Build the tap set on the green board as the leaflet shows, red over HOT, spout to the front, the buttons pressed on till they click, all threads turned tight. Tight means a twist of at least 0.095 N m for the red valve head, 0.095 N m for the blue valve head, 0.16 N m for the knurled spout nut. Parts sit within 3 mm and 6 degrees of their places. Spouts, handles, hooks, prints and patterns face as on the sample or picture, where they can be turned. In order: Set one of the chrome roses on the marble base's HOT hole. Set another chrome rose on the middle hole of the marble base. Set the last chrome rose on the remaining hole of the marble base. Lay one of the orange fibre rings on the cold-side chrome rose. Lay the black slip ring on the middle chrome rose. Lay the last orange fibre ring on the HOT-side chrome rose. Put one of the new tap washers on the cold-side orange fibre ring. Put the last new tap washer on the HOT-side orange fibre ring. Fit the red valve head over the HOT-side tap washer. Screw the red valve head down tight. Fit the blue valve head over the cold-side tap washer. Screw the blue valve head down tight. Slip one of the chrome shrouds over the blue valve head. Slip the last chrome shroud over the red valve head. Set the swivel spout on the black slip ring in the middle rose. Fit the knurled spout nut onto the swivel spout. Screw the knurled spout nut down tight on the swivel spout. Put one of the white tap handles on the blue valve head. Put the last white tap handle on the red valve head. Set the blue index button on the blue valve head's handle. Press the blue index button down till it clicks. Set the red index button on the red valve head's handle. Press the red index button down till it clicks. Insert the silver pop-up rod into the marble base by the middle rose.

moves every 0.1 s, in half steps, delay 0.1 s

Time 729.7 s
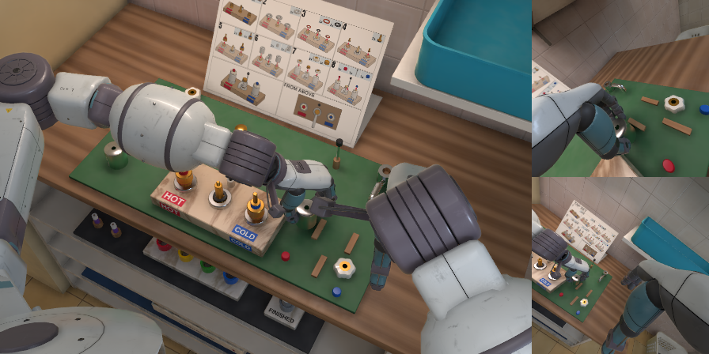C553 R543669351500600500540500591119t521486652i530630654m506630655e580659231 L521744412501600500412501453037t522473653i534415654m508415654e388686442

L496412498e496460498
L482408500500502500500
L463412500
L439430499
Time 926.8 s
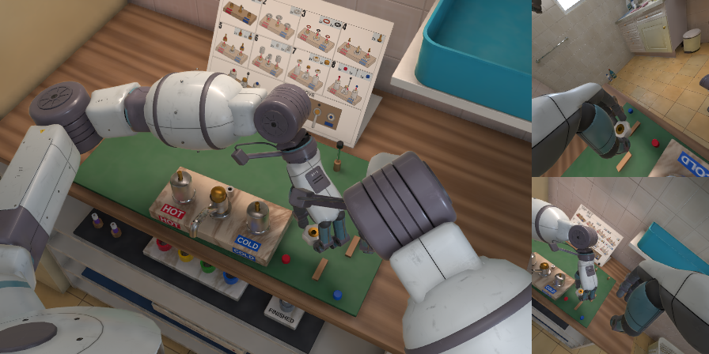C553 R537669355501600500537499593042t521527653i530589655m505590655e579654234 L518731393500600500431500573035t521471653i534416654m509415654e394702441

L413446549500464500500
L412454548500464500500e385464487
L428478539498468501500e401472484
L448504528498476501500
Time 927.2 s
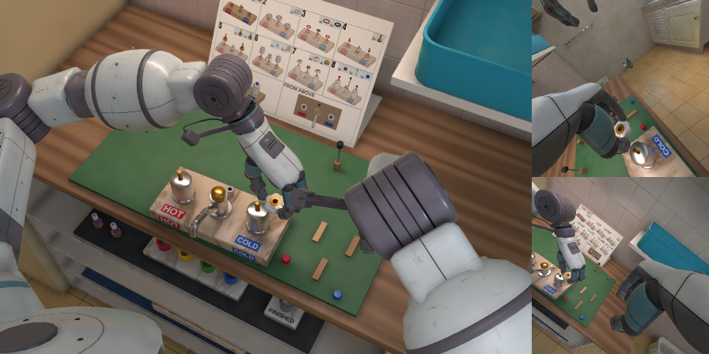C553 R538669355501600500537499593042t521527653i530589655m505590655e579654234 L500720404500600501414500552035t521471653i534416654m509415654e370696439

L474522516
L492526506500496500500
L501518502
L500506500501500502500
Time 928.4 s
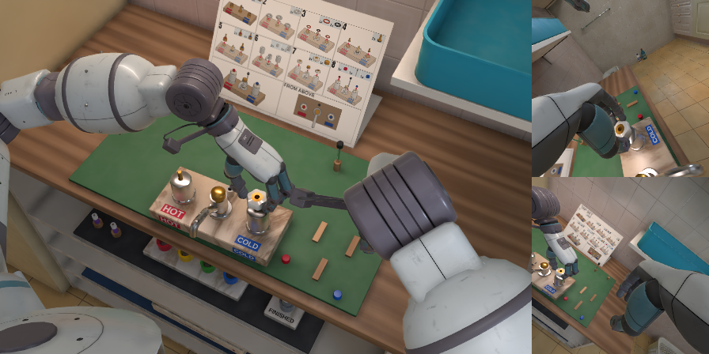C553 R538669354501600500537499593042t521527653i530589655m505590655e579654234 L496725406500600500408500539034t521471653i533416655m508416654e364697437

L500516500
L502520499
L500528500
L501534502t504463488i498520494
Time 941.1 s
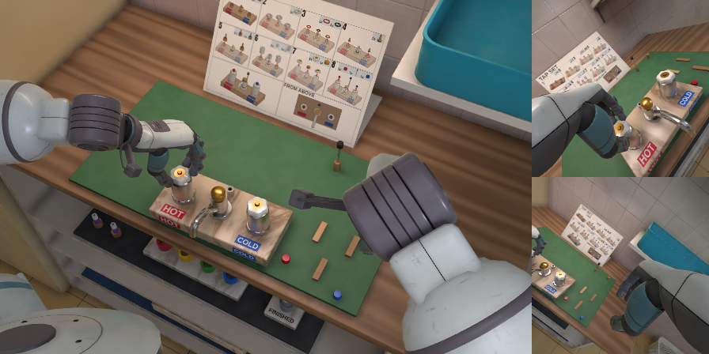C553 R538669354501600500537499593042t521527653i530589655m505590655e579654234 L456731425501600501424501435034t521469653i534416654m508414653e319685414

hold
Lt504465488i497520494m500514496
hold
hold
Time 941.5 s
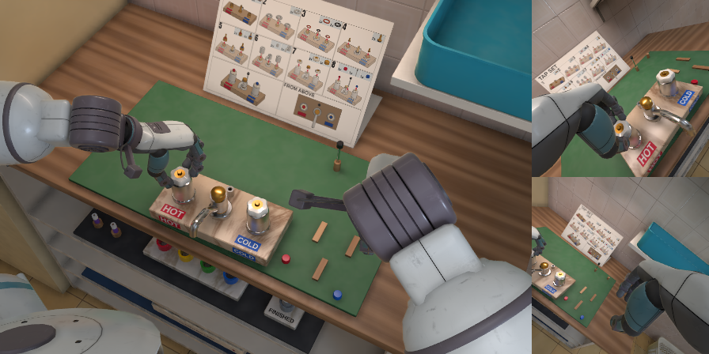C553 R538669354501600500537499593042t521527653i530589655m505590655e579654234 L455731425501600500424501435034t521469653i534416654m508414653e319685414

L500514500t502482496i499510498m500507498
L500508500t501500500i500501500m500501500
L498504501t501501500i500499500m500500499
L498498501
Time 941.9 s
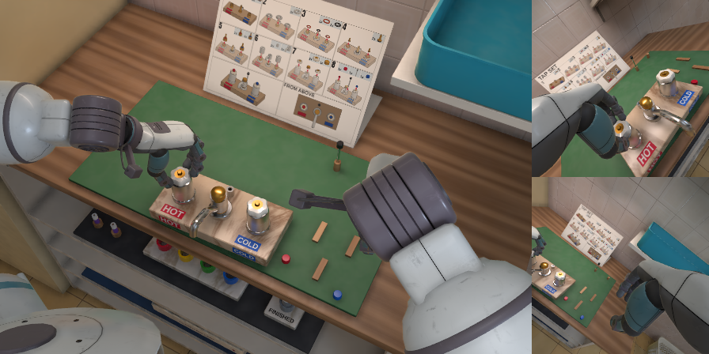C553 R538669354501600500537499593042t521527653i530589655m505590655e579654234 L456731425501600500424501435036t520471653i534415655m508413653e319685414

L500494500t501500500i500499500m500499500
L500488500t500501500
L500480500t500504500i500495500m500495501
L502470499t500507500i500493500m500492501
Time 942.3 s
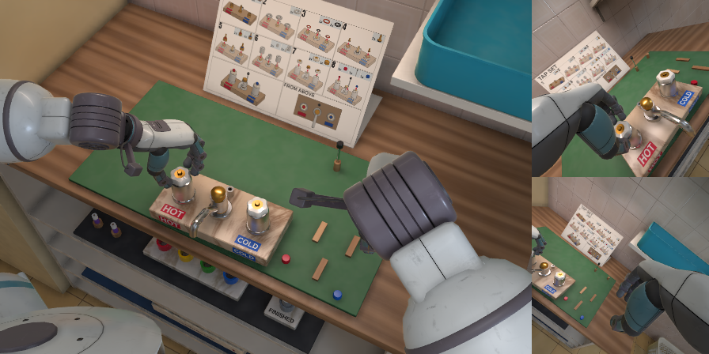C553 R538669355501600500537499593042t521527653i530589655m505590655e579654234 L455730425501600500424500436039t521472653i534413655m508412653e319685414

L512460490500504500500t500505500m500494501
L529456478500508500500i500498500
L556468461500510500500m501501500
L577488446500514503500m501502500
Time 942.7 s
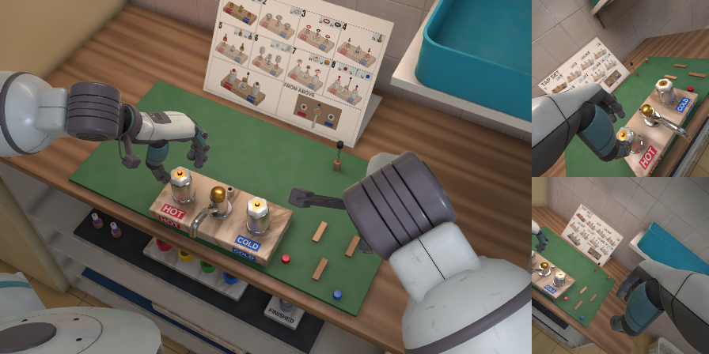C553 R537669354501600500537499593042t521527653i530589655m505590655e579654234 L459721422501600500421501438051t521477653i534407655m508405654e327687420

L588504439500516503500e609520568
L589510438500516500500
L588508437502514499500
L586510435500514500500
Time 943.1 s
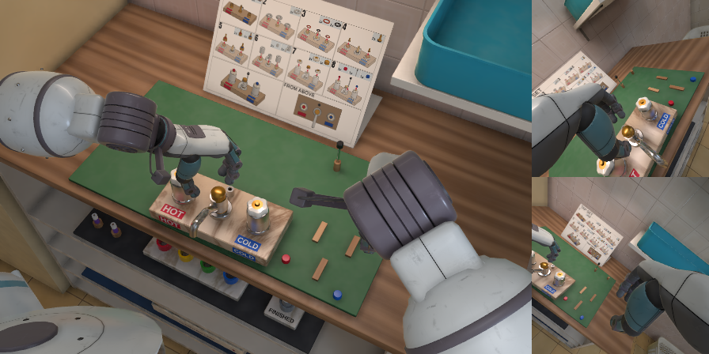C553 R538669355501600500537500593042t521527653i530589655m505590655e579654234 L478722409500600500415500447050t521478653i534407655m509407654e350692433

L589510438500516500500
L589512438500516500500e622518533
L588510437499516498500e620514524
L586508438499514498500e619514517
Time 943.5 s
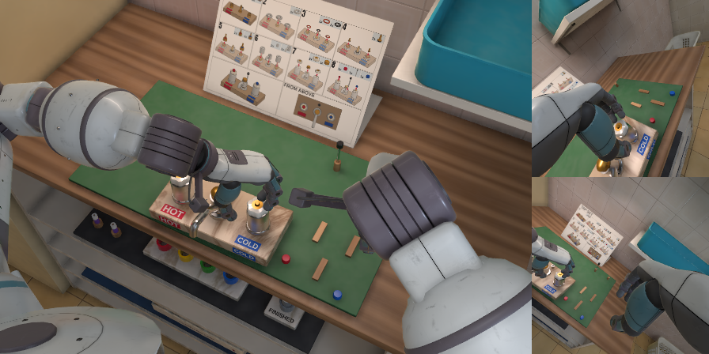C553 R538669355501600500537500593042t521527653i530589655m505590655e579654234 L494724398500600500410500456050t521478653i534407655m509407654e370695439

L586508438500514500500e618512513
L588510437500516500500
L588510437500516500500
L588512439499514498500
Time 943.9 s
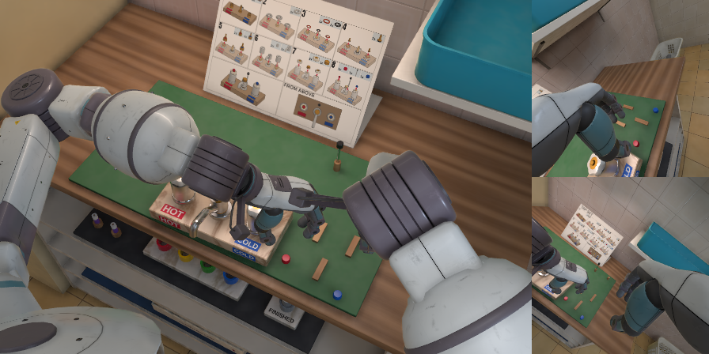C553 R538669354501600500537500593042t521527653i530589655m505590655e579654234 L515726382499600500406499467050t521478653i534407655m509407654e403699441

L585522439500514497500e602516487
L576536444500514497500e586518485
L552550462502514499500
L526560484500510500500
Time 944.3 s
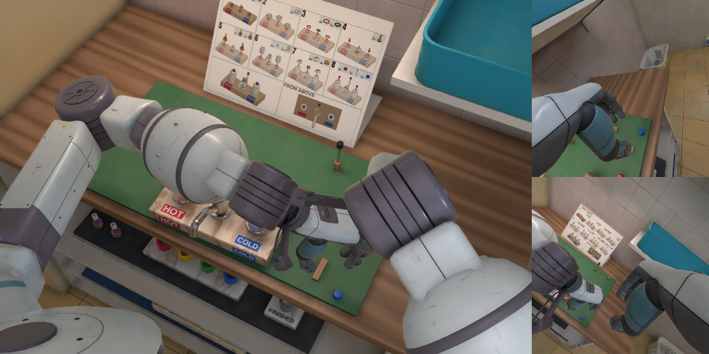C553 R538669354501600500537500593042t521527653i530589655m505590655e579654234 L532731370499600500403499477050t521478653i534407655m509407654e421703438

L506550498
L498534501499502498500
L498516501
hold
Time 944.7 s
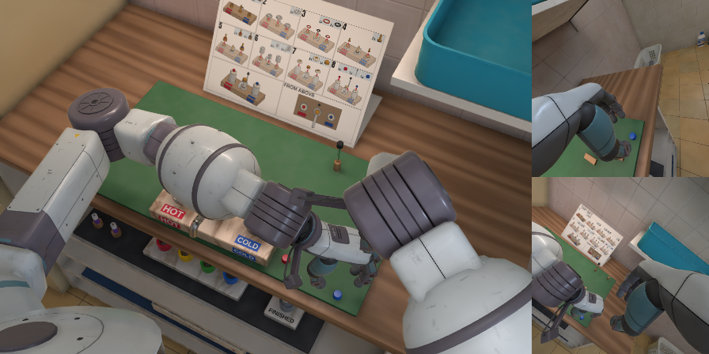C553 R537669355501600500537499593042t521527653i530589655m505590655e579654234 L533741369499600500402499481050t521478653i534407655m509407654e420708438

L500500500
hold
hold
hold
L500510500t500497500i500504499m500503500
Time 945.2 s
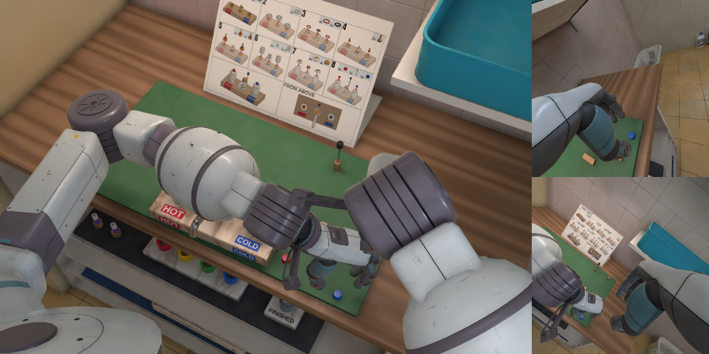C553 R538669355501600500537499593042t521527653i530589655m505590655e579654234 L533741369500600500402500481050t521478653i534407655m509407654e420708438

L503520500t500494500i500508499m500507500
L503524500499498498500t500491500i500511500m500510500
L503524500t500489500i500510500m500511500
L502528499t500490500i499503500m500505500
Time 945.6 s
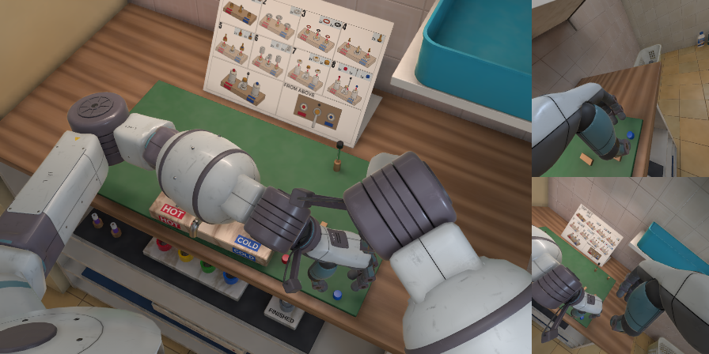C553 R538669355501600500537499593042t521527653i530589655m505590655e579654234 L534745369500600500402500480035t521471653i534416654m509415654e420711438

L502532499t500498500i499504500m500504500e494512500
L500534500t500498500e494510500
L500534500i500501500
L500528500t501490498i500504499m499505499
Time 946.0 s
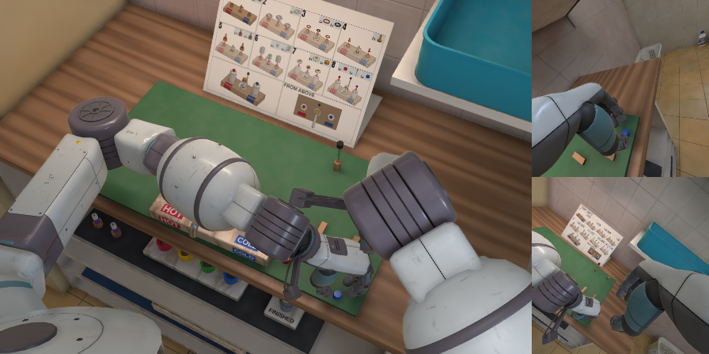C553 R538669354501600500537499593042t521527653i530589655m505590655e579654234 L534751369500600500402500480024t521465653i533421655m509420654e419713437

L500518500t500499500i501500500m500501500
L500508500t500497499i500502499m500502499
Lt500503501i500499501m500498501
hold
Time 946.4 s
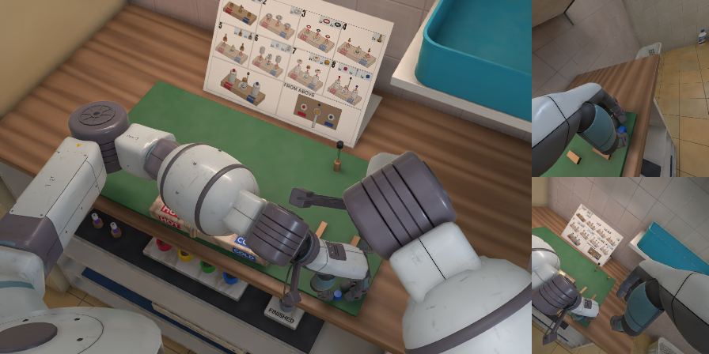C553 R537669354501600500537499593042t521527653i530589655m505590655e579654234 L534754369500600499402500480017t521460652i534422654m509423654e418715437

Lt500504502m500498501
Lt500503501i500500501m500501500
Lt500499501i500503500m500505500
Lt500497501i500505500
Li500506499m500505500
Lt500495500i500506500m500505500
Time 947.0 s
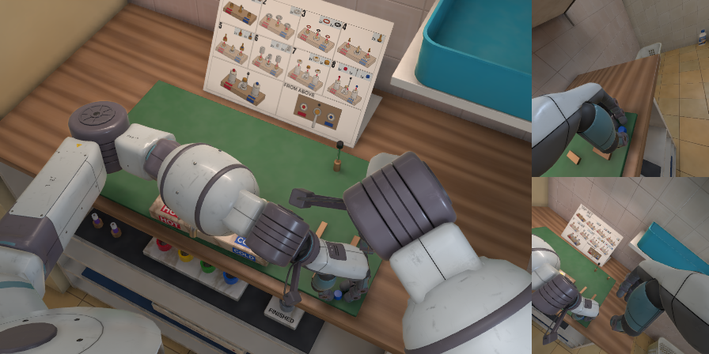C553 R537669354501600500537499593042t521527653i530589655m505590655e579654234 L534754369500600499402500480013t521459653i533426655m509426654e418715437

Lt500494500i500505500m500505500
Lt500498499i500500499m500501500
Lt501492497i499502498m500502498
Lt501485495i499504498m500504497
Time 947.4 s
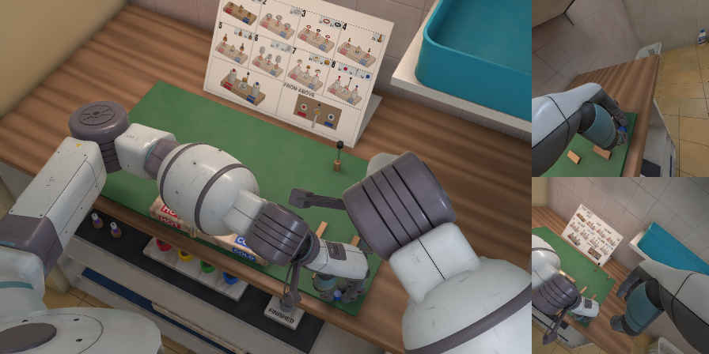C553 R537669354501600500537499593042t521527653i530589655m505590655e579654234 L534754369500600499402500480009t521459654i534429655m509429655e419715437

Lt502481494i499507498m500507497
hold
hold
L501504502i498507498m499506497
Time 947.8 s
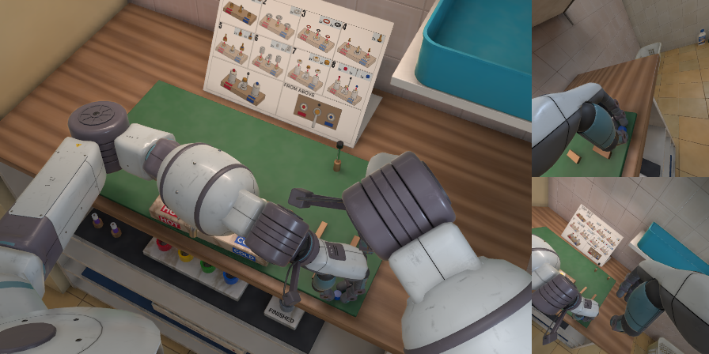C553 R537669354501600500537499593042t521527653i530589655m505590655e579654234 L533754369500600499402500480007t522457653i534430654m509430654e418715437

L501492502
L500476503
R500500500 L492454509
L479440518
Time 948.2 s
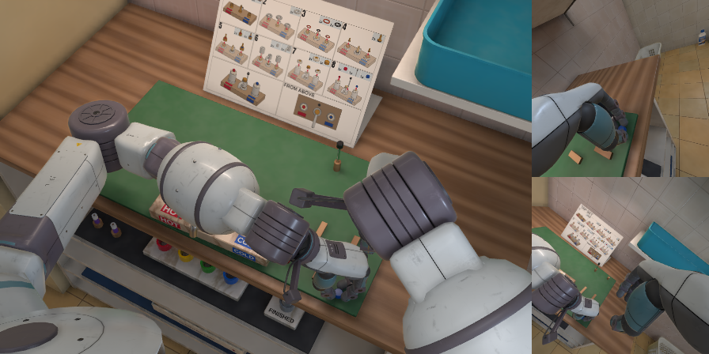C553 R538669355501600500537499593042t521527653i530589655m505590655e579654234 L533751369500600499402500480006t522456653i533429655m509429654e418712438

L457436539e445456515
L438442557500498500500e415456517
L427448569e397462514
L423454570e390468509
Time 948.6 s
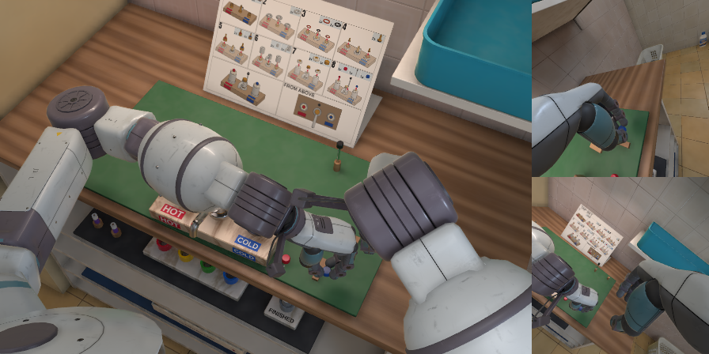C553 R538669354501600500537499593042t521527653i530589655m505590655e579654234 L524738378501600500402501479006t522456653i533429655m509429654e402704441

L424454572e389468502
L426454570500498500500e391468495
L425454569e392468489
L425458569e395474484
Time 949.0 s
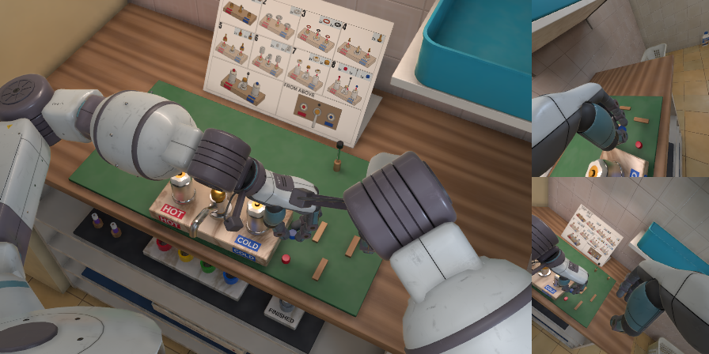C553 R538669355501600500537499593042t521527653i530589655m505590655e579654234 L508729393501600500402501478006t522456653i533429655m509429654e378698440

L435466563e409478482
L449478551500498503500e429480484
L468498530t501485495i499508497e454490489
L486514512e482502494
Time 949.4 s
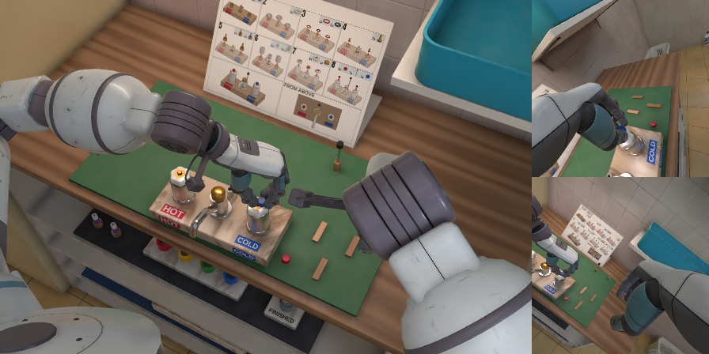C553 R537669355501600500537499593042t521527653i530589655m505590655e579654234 L496722405501600500402501478006t522456653i533429655m509429654e364694438

L497516503
hold
hold
hold
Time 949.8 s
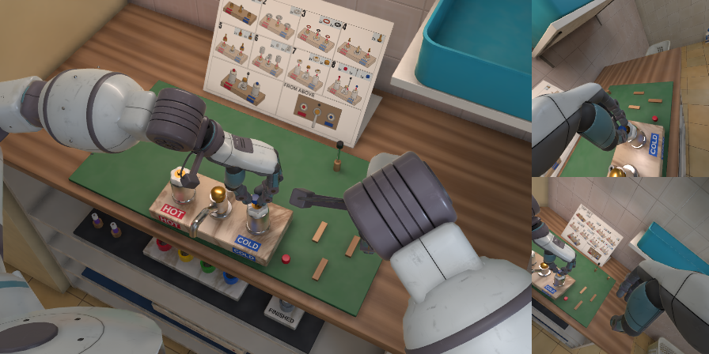C553 R538669355501600500537499593042t521527653i530589655m505590655e579654234 L494724406500600500403500477006t522456653i534430654m509429654e361695437

L503502497
L506504495
L505508496
L502508499
L500508500
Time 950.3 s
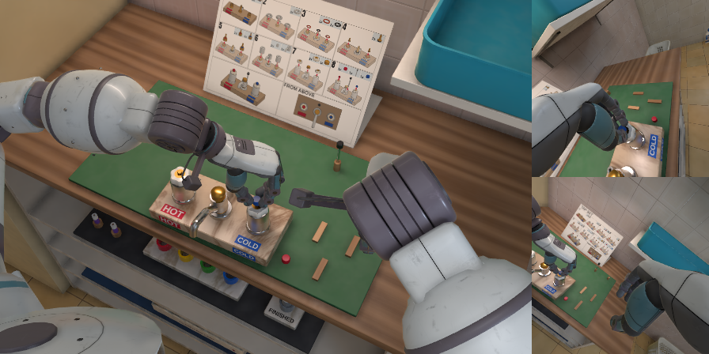C553 R538669355501600500537499593042t521527653i530589655m505590655e579654234 L495725405500600500403500477006t522456653i534430654m509429654e362695437

L500506500
hold
hold
hold
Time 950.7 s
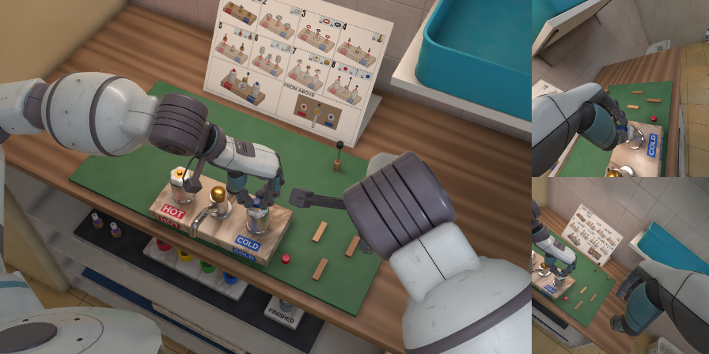C553 R538669354501600500537499593042t521527653i530589655m505590655e579654234 L495726405500600500403500477006t522456653i534430654m509429654e362695437

Lt500492498i499504499m500503499
Lt500499500i500501500m500501500
Lt500501500i500499500m500499500
hold
